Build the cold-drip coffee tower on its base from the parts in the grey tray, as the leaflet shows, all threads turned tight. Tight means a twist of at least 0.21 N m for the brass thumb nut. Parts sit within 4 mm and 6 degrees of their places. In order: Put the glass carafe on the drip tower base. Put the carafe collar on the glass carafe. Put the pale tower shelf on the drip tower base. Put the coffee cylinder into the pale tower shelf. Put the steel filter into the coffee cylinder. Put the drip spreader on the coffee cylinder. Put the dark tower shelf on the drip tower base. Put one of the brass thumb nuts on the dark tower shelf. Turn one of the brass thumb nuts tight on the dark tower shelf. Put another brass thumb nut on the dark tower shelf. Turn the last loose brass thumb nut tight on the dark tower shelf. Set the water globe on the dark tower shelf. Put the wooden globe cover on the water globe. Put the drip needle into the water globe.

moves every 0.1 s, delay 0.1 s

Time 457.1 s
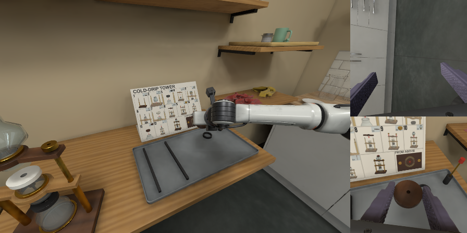C530 R530584383496561579600500505055e605538310 L549697143585551517459582460128e469592142 E476530

R457477471500486500500
R457477471500486500500
R458477471500486500500
R458477471500486501500e484486507
R458476471500486501500e485482506
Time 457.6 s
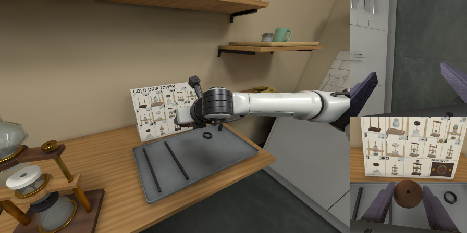C530 R507572367477562575595499530055e598533314 L549697142585550517459582460128e469592142 E476530

R458476471500486500500
R458476470500485500500
R459476470499485500500
R459476471500486500500
R459476470500486501500e476484504
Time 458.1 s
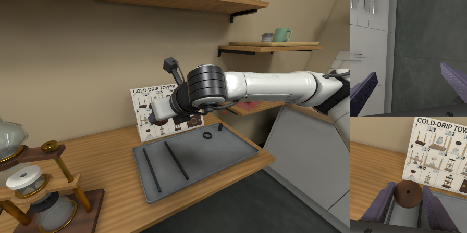C530 R484559351457562566584500554055e587525317 L549697142585551517459582459128e469592142 E476530

R459476470500487501500e475483503
R459476470500487500500e472483502
R459476470500487500500
R459476470500487501500
R459476470500487501500
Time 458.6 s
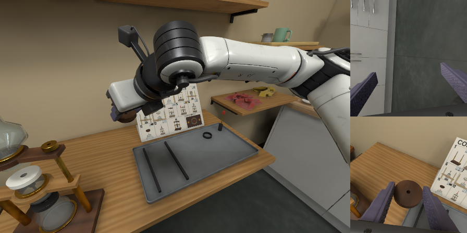C530 R462546334443562554568500573055e572516319 L549697143585550517459582460128e469592142 E476530

R459476470500488501500
R459477470500488501500e468486495
R459478470500488500500
R459478470500489500500
R459479470500489501500
